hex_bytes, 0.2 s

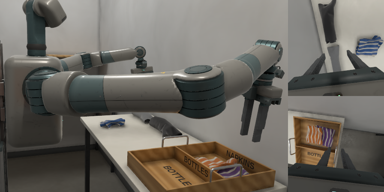R 346 244 842, -5 99 11, 40 12 -91, 42. L 14 255 1679, 15 99 7, -90 17 -39, 93. Base. Camera 445, 1 16 99, 100 -4 0

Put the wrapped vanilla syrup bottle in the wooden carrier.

7F08377CD7D37FB7FAACC80080080080080080046A800800800
